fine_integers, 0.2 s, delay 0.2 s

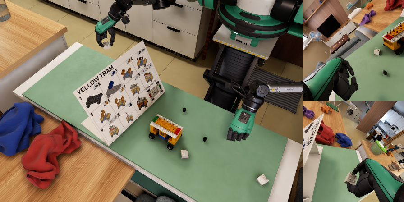R 424 -541 259, 0 -2 -100, 77 -64 1, 15, tips 15 25 124, 16 65 125, 7 45 63, -10 43 56, -22 41 51. L 501 146 143, 1 -1 -100, -100 -1 -1, 0, tips 18 -37 106, 18 -57 108, 7 -44 74, -9 -40 66, -21 -39 59. Base. Camera 1111 146 1017, -53 -33 -78, -53 85 0
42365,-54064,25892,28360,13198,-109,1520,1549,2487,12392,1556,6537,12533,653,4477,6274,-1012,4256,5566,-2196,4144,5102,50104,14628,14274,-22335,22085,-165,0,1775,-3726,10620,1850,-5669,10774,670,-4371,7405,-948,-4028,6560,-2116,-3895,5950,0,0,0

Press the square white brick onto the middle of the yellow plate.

45141,-46468,31545,27603,14869,-12,55,1797,4786,11690,1888,4321,11724,650,4429,6350,-1023,4280,5533,-2139,4098,5147,50115,14638,14237,-22323,22096,-182,0,1782,-3732,10620,1836,-5658,10754,661,-4315,7360,-950,-4029,6519,-2097,-3897,5959,3,-5,-1
